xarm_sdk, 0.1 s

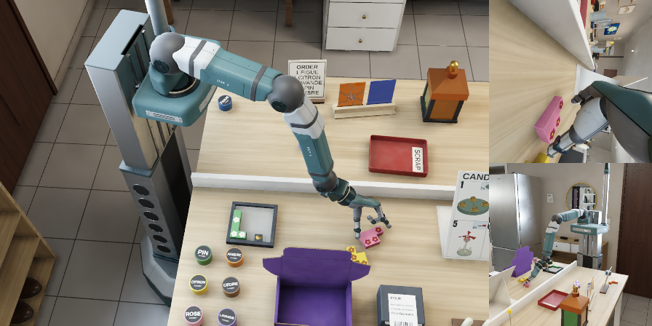R 703 -93 845, 44 -56 -70, 80 59 2, 63, tips 15 -7 124, 15 100 126, 6 43 74. Base. Camera 648 -982 2373, -22 54 -81, 95 30 -6
arm.set_servo_cartesian([703.4, -92.9, 844.7, 178.1, 45.5, 125.0])
arm.set_gripper_position(559)
arm.move_thumb(14.9, -6.7, 124.5)
arm.move_index(14.9, 99.7, 125.6)
arm.move_middle(6.5, 43.3, 74.4)
base.move(0.0, 0.0, 0.0)

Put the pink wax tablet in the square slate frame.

arm.set_servo_cartesian([702.7, -92.6, 843.9, 180.2, 47.7, 128.2])
arm.set_gripper_position(558)
arm.move_thumb(15.0, -7.1, 124.0)
arm.move_index(15.1, 100.1, 125.5)
arm.move_middle(6.5, 43.3, 74.6)
